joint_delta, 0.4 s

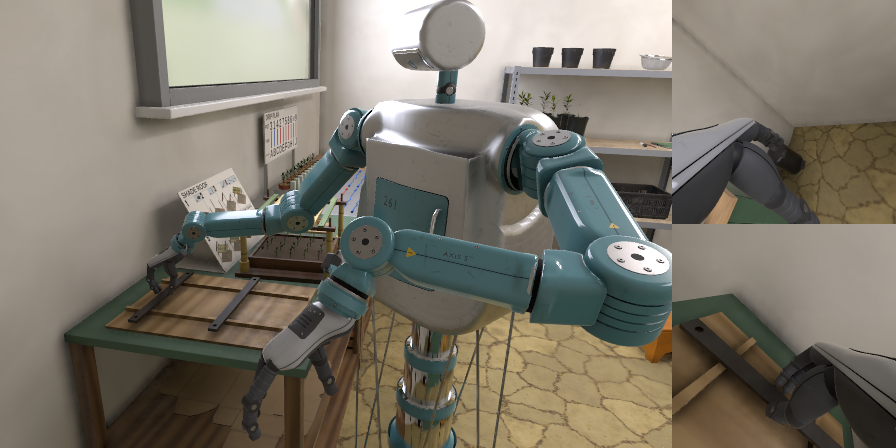R joints 15 33 20 61 12 -51 22, 431 -631 841, 0 0 -100, 67 -74 0, 25, tips 15 27 125, 21 67 126, 4 67 126. L joints 70 49 -74 111 43 -75 63, 515 211 1052, 0 0 -100, -100 0 0, 96, tips 15 12 123, 21 -106 124, 4 -106 125. Torso joints 416. Base. Camera 770 628 1456, -57 -76 -32, -80 60 3

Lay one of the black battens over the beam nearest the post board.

R505496496476497522498501t500499500i500500500m500501500
